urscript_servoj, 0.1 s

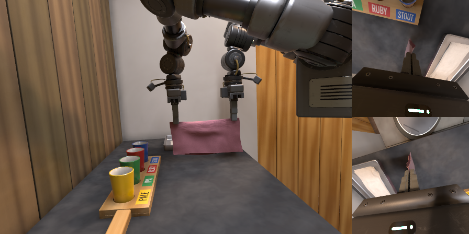R joints 118 -11 -101 114 -65 18 2, 346 56 157, 1 -1 -100, -56 83 -1, 2. L joints 118 21 -121 103 -64 21 24, 526 175 157, 1 -1 -100, 55 -83 1, 2. Torso joints 693. Base. Camera 70 805 266, 58 -80 -12, -81 -58 -7
servoj([2.0549, -0.1840, -1.7619, 1.9904, -1.1289, 0.3155, 0.0389]) # right
rq_move(250) # right
servoj([2.0661, 0.3582, -2.1094, 1.8001, -1.1146, 0.3655, 0.4209]) # left
rq_move(251) # left
set_torso([0.693])
set_base([0.000, 0.000, 0.0000])

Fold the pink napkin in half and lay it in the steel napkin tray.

servoj([2.1019, -0.1282, -1.7801, 1.9904, -1.1685, 0.3678, -0.0427]) # right
rq_move(254) # right
servoj([2.0688, 0.3181, -2.0741, 1.7057, -1.1012, 0.3938, 0.4077]) # left
rq_move(255) # left
set_base([0.000, 0.000, -0.0004])
